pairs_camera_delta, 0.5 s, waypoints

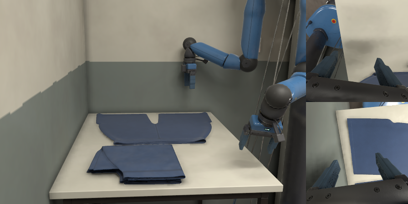R 203 -93 1714, 2 97 23, 18 22 -96, 87. L 357 156 1070, -10 78 62, -99 -14 1, 89. Base. Camera 466, 1 -97 -22

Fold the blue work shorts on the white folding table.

R: position x=+14 y=+21 z=+4 rotation rx=+0.2 ry=+2.2 rz=-1.0 grip=-5 | L: position x=-25 y=-22 z=+45 rotation rx=-4.2 ry=-14.3 rz=-9.9 grip=-3
